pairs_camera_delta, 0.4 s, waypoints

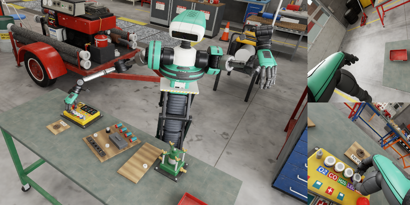R -603 61 1702, -8 83 55, -55 43 -72, 19, tips 14 31 124, 23 64 125, 6 65 125, -10 43 56, -22 42 51. L 477 -104 1055, -7 83 55, -7 -56 83, 96, tips 15 12 123, 21 -106 124, 4 -106 125, -13 -107 122, -28 -104 102. Base. Camera 1103, 7 -83 -55

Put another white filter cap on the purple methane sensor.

R: position x=+0 y=+0 z=-1 grip=-1 thumb thumb_x=+0 thumb_y=-1 thumb_z=+0 index index_x=+0 index_y=+1 index_z=+0 middle middle_x=+0 middle_y=+1 middle_z=+0 ring ring_x=+0 ring_y=-1 ring_z=+0 little little_x=+0 little_y=+0 little_z=+0 | L: position x=+0 y=+0 z=+0 | base forward=+0 left=+0 turn_left=+0.0
